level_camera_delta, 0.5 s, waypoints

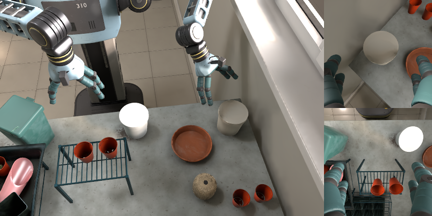R -242 590 471, 0 100 0, 99 0 13, 112, tips 19 -66 131, 19 66 131, -19 66 131, -19 -66 131. L 195 735 600, 51 78 -37, -68 10 -73, 112, tips 19 72 128, 19 -70 128, -19 -70 128, -19 71 128. Camera 905, -1 82 58, 100 1 0

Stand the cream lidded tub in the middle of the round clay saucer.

R501500500500500500500 L505511485483490498500t500501500i500498499m500498499r500503499
